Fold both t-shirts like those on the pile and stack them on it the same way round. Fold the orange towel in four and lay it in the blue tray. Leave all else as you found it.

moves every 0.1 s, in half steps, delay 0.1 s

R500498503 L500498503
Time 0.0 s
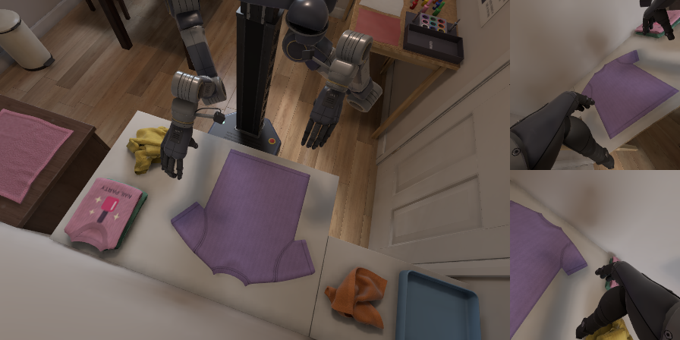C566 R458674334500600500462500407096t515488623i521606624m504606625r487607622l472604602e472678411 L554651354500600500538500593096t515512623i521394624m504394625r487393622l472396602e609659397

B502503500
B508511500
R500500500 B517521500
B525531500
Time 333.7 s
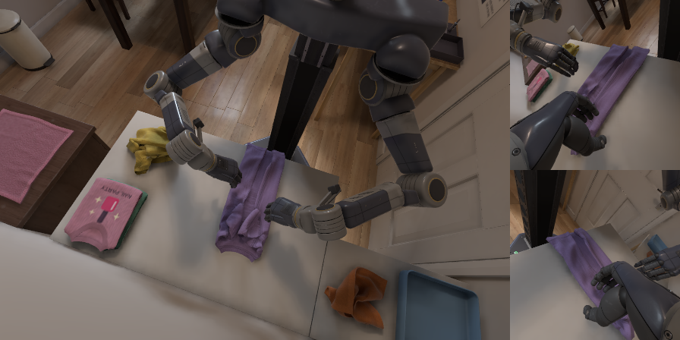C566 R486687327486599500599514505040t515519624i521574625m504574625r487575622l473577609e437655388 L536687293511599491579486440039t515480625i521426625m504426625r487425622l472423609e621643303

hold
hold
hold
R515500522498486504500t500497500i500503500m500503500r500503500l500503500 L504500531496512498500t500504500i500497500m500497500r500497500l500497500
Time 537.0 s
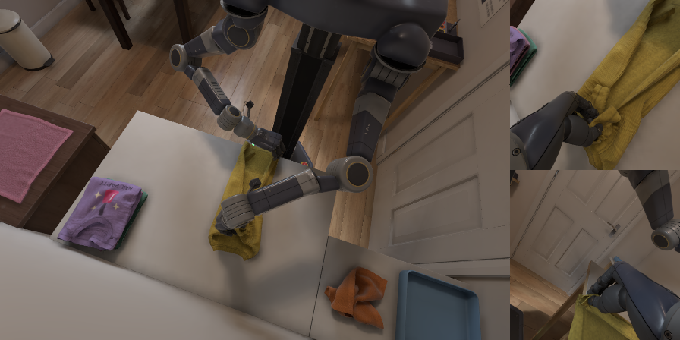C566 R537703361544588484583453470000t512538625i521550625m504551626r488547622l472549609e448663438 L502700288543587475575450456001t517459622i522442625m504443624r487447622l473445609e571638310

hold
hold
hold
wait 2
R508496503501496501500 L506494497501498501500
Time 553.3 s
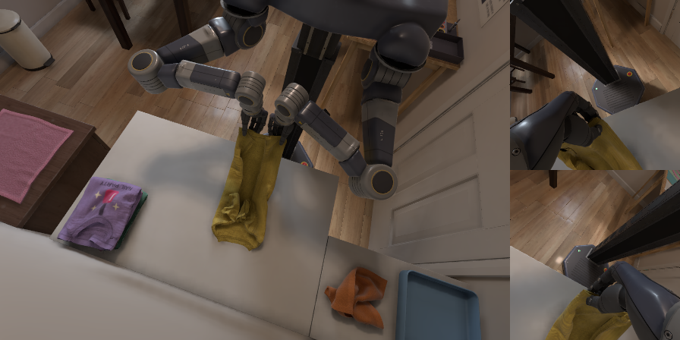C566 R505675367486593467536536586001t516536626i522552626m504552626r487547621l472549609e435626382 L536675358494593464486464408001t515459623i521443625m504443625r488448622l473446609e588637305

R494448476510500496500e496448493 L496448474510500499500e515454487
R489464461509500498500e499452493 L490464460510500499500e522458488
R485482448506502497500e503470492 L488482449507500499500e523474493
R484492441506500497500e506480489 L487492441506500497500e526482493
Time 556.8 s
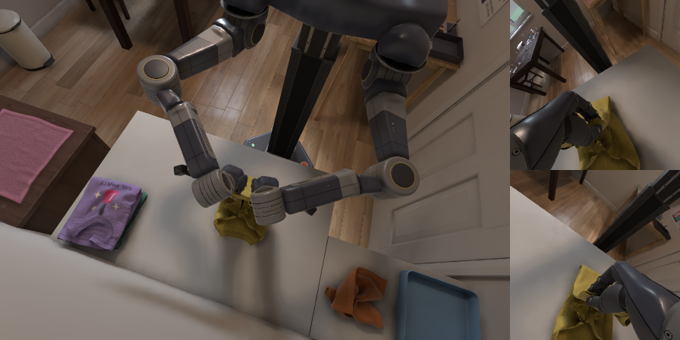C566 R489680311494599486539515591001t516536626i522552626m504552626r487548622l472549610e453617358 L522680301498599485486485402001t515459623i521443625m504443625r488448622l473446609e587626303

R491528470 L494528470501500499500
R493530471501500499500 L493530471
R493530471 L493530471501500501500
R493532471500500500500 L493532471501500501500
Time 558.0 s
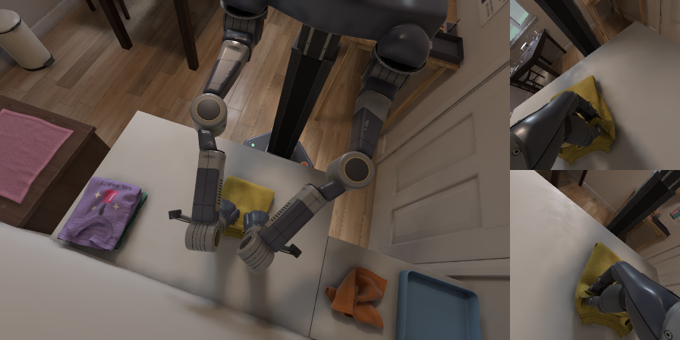C566 R486700294496600491539510592001t516536626i522552626m504552626r487548622l472549610e480628345 L517700284498599490486490402001t515459623i521443625m504443625r488448622l473446609e568632309

hold
hold
hold
L504496504
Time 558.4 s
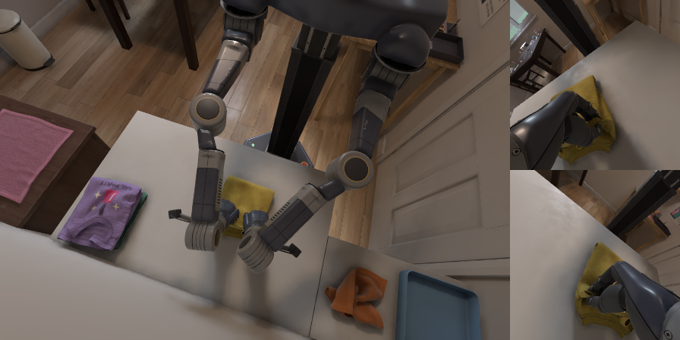C566 R485700294496599491539510591001t516536626i522552626m504552626r487548622l472549610e479628345 L517700284498599490486490402001t515459623i521443625m504443625r488448622l473446609e568631309

R503496506
hold
L503498503
hold
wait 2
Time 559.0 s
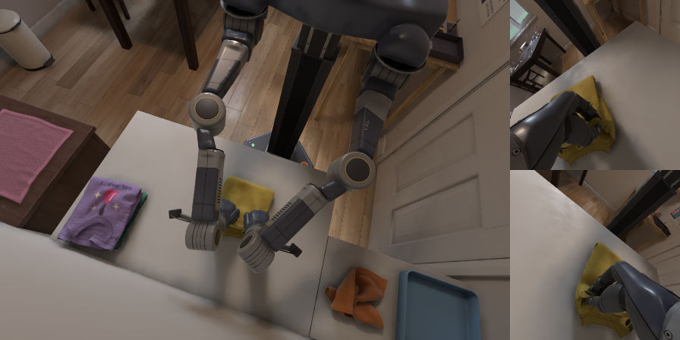C566 R485700294496599491539510591001t516536626i522552626m504552626r487548622l472549610e479628345 L518700284498599490486490402001t515459623i521443625m504443625r488448622l473446609e569631309

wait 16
R496498498494500503500t501517494i498492497m500495498r501500500l500501500 L501498499493500501500t501494498r500499500l500499500
R492498491488500505500t500512496i499496498m500498498r500503500l500503500 L500498494489500502500t500500499i500501500m500499500r500496500l499495500
R493498490486500505500t500498498i499508499m500508499r500510500l500511500 L500496492486500502500t500508501i500495500m500495500r500493499l501494500
R496498493484500506500t500503498i500503499m500502499r500506500l500506500 L502496493483500502500t500508501m500496500r500492499l500494500e520488490
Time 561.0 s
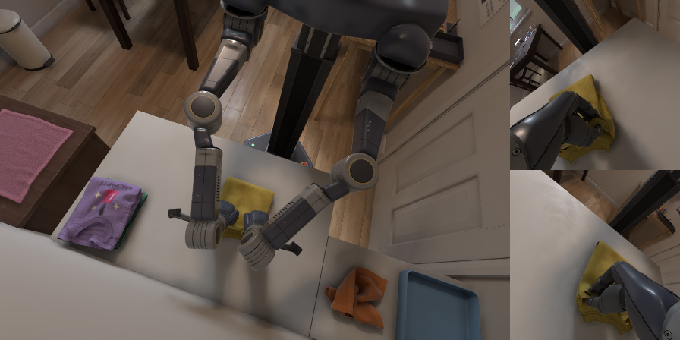C566 R484700291493598484539518590003t515536625i521553626m504554625r487552622l472553610e475627347 L517699282497598483486483403005t515462623i521442625m504441625r488444622l473442609e572631308

R496498490483500508500t500494499i500512500m500510500r501511500l500511500 L500498492481500503500t500514501i500489500m500491500r500492499l500490500
R495498488483500508500t500497499i500507499m500503500r500505500l501505500 L498498489481500503500t500506501i500495500m500496500r500494500l499493500
R498498489484500506500t500489500i500513499m500510500r500511500l500508500e483488505 L496500487484500504500t500506500i500495500m500495500r500493501l500492500
R498498489486500505500t500492500i500507500m500508500r500509500l501508500 L496500487486500502500
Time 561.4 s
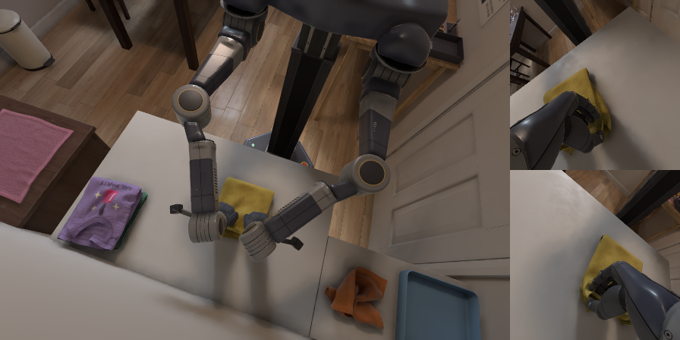C566 R483700288488595472537531587017t515531624i521564625m504562625r487562622l472563610e468625349 L517699279495595470486469406024t515473624i521434625m504434625r488434621l472432609e576629306

R498498489490500504500m500506500l500508500 L496498487489500502500t500502500
R498494489491500502500t500497500i500501500m500503500r500503500l500505500 L498492489490500501500t500502500i500498500m500498500r500498500l500498500
R499480493493500504500 L499480493493500501500
R499462499494500503500t500497500i500503500m500503500r500503500l500503500 L501462499493500501500t500503500i500497500m500497500r500497500l500497500
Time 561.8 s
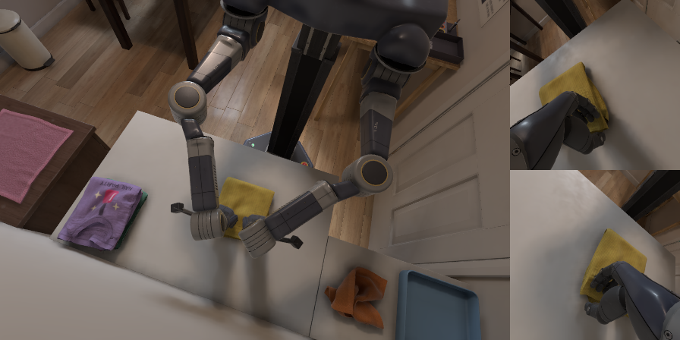C566 R482698285485593465537538585029t515525624i521569625m504569625r487569622l472571610e466623350 L516698276495593463487462408029t515475624i521431625m504431625r488431622l473429609e577628305

R502442509 L504444507
R502434523t500496500i500504500m500504500r500504500l500504500 L505436517500500500500t500505500i500496500m500496500r500495500l500495500e512468492
R488450546501504499500t500496500i500504500m500504500r500504500l500504500 L502454528506500500500i500496500m500496500e503476494
R470470568504506499500t500496500m500504500l500504500e437476544 L500480535510500499500t500504500i500496500m500496500r500496500l500496500
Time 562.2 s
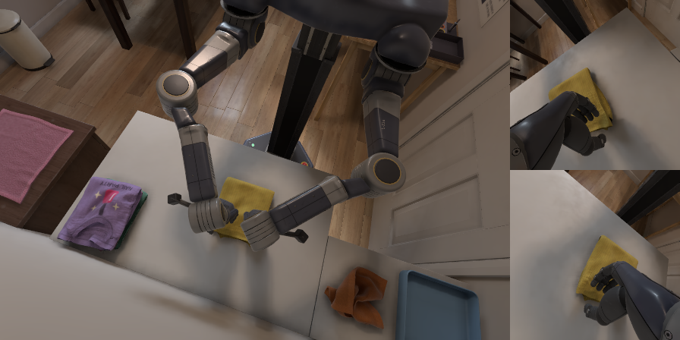C566 R481686289484592464537539584037t515521624i521573625m504573625r487574622l472576610e458617354 L516686279494593462487462408038t515480624i521427625m504427625r488426622l472424610e581622303

R465480581504508499500t500494500i500505500m500505500r500505500l500505500e431480555 L497496535511502498500t500505500i500495500m500495500r500495500l500495500
R469484585503510497500t500496500e434488558 L497496535513502496500
R476488587503510497500t500494500i500506500m500506500r500506500l500506499e442492561 L496496534513502496500t500507500i500494500m500494500r500494500l500494500e488504505
R481490585504508499500t500497500i500503500m500503500r500503500l500503499e450492561 L497496532513502499500t500504500i500497500m500497500r500497500l500497500e490508504
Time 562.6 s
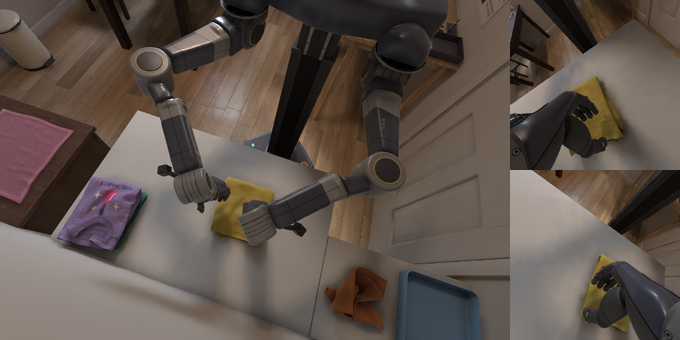C566 R474683307483593467544537582049t515515624i521579625m504579625r487579622l472581609e443613367 L515685286496596471485471406049t515485624i521421625m504421625r488420622l472418610e580623304

R488494587504508499500t500493500i500506500m500506500r500506500l501504500e455496563 L496498531513502499500t500507500i500493500m500493500r500493500l500494500
R492494589503508500500t500497500i500503500m500503500r500503500l500503500e459496565 L494498529511502498500t500503500i500497500m500497500r500497500l500498500
R495498589501508499500t501494500i500506500m500506500r500506500l501504500e463498566 L492500527511502498500t500507500i500492500m500492500r500493500l501497499
R497500589500508500500t501497500i500503500m500503500r500503500l500504500e469492567 L492500527511502498500t500503500i500497500m501497500r500497500l500498499
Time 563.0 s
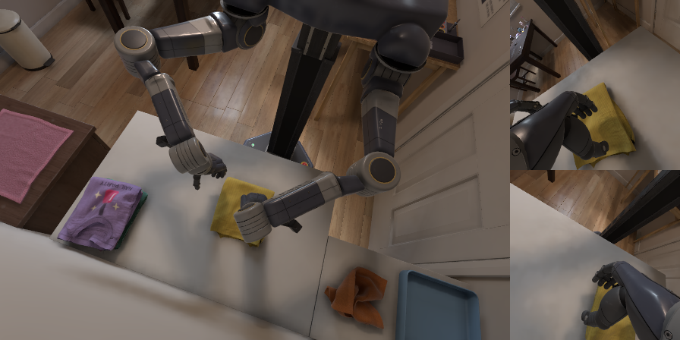C566 R471682326482594470548535580060t515509624i521584625m504585625r487585622l473586609e433611382 L514685293497598480483480404062t515492624i521414625m503414625r488414622l473413610e577624305

R503502589499508501500t500494500i500506500m500505500r500506500l500505499 L490500525511504498500t500508500i500492500m501492500r500492500l500492498
R507504591499508501500t500497500i500503500m500503500r500503500l500501500 L490500522511504498500t500503500i500498500m500497500r500497500l500496499
R509504590500508500500t500495500i500505500m500505500r500505500l500504499e481496566 L489500521511504498500t500509500i500492500m500492500r500492500l500493497
R512506590500508500500e487494563 L490506522511506498500t500503500i500497500m500497500r500497500l500497499
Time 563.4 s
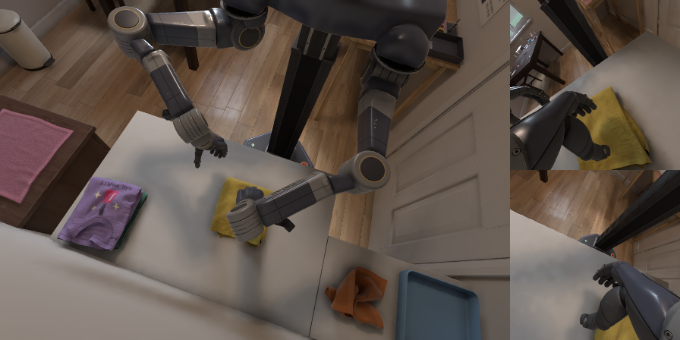C566 R472683346479593470553536577071t515504624i521590625m504590625r487590622l473591608e428610398 L511686298498599489480489403076t515499624i521408625m504407625r487407622l473406607e572626307

R516506588499506501500t500495500i500504500m500504500r500504500l500504498e490494563 L488508522510506499500t500508500i500493500m500492500r500492499l500494497
R518508581499506501500m500503500 L488508519510506499500t500504500i500496500m500496500r500496499l500497499
R510504550 L485506516510506496500t501508499i500492499m500492500r500492500l500494497
L485508516510506496500
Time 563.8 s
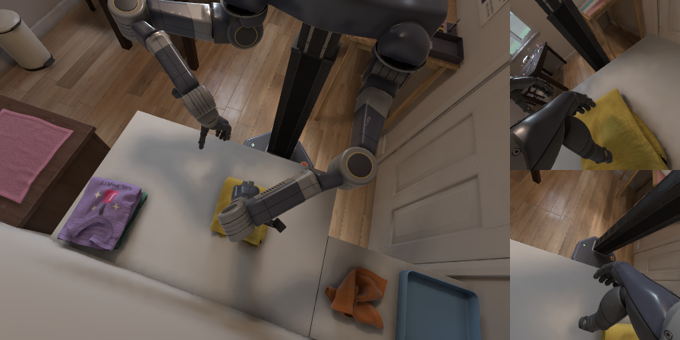C566 R474684362477592469556538574080t515499624i521594625m504594625r487594622l473592608e426609411 L508688302500600497475497403092t515507624i521399625m504400625r487399622l472401605e565627310

L492506510i500497500
Lt500501500i500499500
hold
R504498502
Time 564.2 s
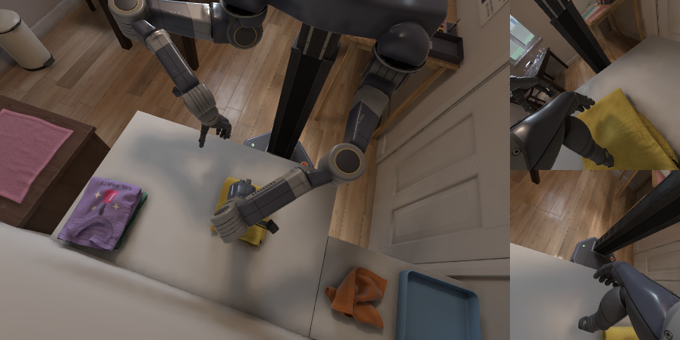C566 R474684362478593470556538574080t515499624i521594625m504594625r487594622l473592608e426609411 L506689303500600500474500403096t515511624i521398625m504396625r487395622l472397603e562628312

L503498503
hold
hold
R501500499
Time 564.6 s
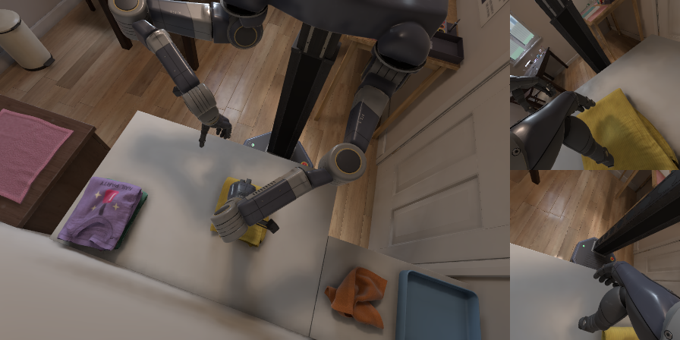C566 R474684362478593470556538574080t515499624i521594625m504594625r487594622l473592608e426609411 L506689303500600500474500403096t515510624i521399626m504396625r487395622l472397603e562628312

hold
hold
hold
L500518500
L499540496
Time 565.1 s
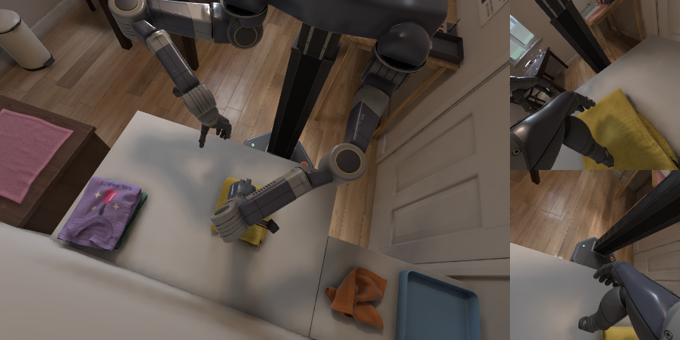C566 R474684362478593470556538574080t515499624i521594625m504594625r487594622l473592608e426610411 L506689303500600500474500403096t515510624i521399626m504396625r487395622l472397603e561628312

L497548494
L495544494
L497538497
L501530501
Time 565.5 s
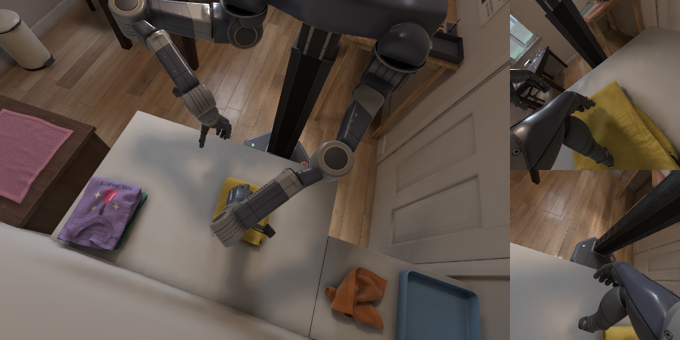C566 R474684362478593470556537574080t515499624i521594625m504594625r487594622l473592608e426610411 L505699302501600500474500403096t515510624i521399626m504396625r487395622l472397603e554632318

L504526502
L506522503
L504516504
L503512503
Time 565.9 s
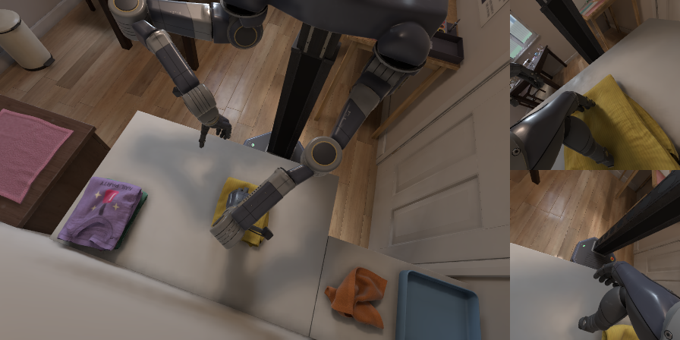C566 R474684362478593470556538574080t515499624i521594625m504594625r487594622l473592608e426610411 L505705302500600500474500403096t515510624i521399626m504396625r487395622l472397603e552634321

hold
Li500496499
L504500502
hold
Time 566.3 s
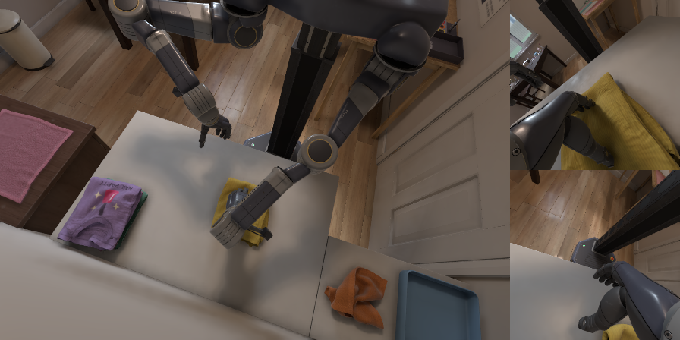C566 R474684362478593470556538574080t515499624i521594625m504594625r487594622l473592608e426610411 L505706302500600500474500403096t515510624i521396625m504396625r487395622l472397603e550634322

hold
Li500499500r500500499
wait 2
L505500506500486500500i500501500
L507502510500470500500
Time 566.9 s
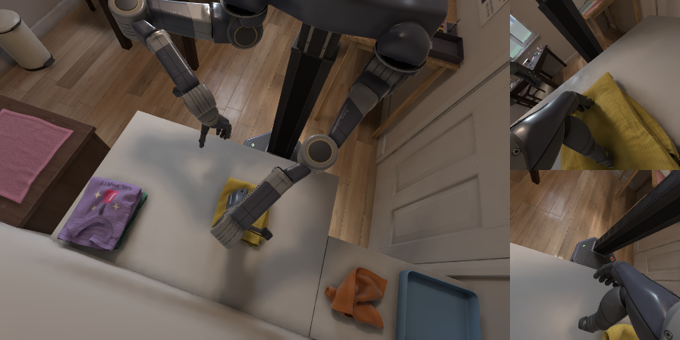C566 R474684362478593470556538574080t515499624i521594625m504594625r487594622l473592608e426610411 L505706302501600500478500403096t515510624i521396625m504396625r488395621l472397603e553635320

L509500510500464503500r500500501
L509498510500464503500i500497499e570512461
L508500512500464500500i500496499e558510471
L506500513500464500500i500495499e556512478
